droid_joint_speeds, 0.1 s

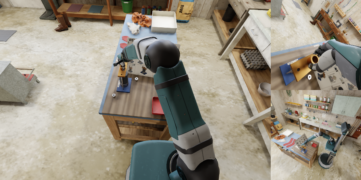R joints -28 50 82 11 0, 658 336 242, 0 0 -100, 88 47 0, 32, tips 16 23 124, 22 70 125, 5 70 125. Torso joints 806. Base. Head 6 56. Camera 12 181 925, 56 6 -83, 10 -100 0

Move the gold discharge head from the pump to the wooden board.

[0.04, -0.48, 0.81, -0.33, -0.03, 0.83, 0.000, 0.000, 0.000, 0.000, 0.000, 0.000, 0.000, 0.000, 0.000, 0.000, 0.000, 0.000, 0.00, 0.00, 0.00]
